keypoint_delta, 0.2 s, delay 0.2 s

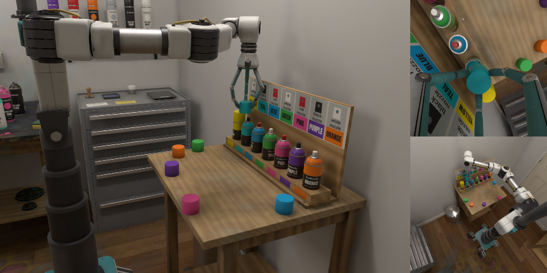R 161 305 1247, -1 100 0, -79 -1 61, 44, tips 0 -28 198, 25 15 199, -25 15 199. Base. Camera 1364, 0 33 94, 100 -1 0

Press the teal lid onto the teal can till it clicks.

R514510501490500509514501491t500516496i479487493m519488494
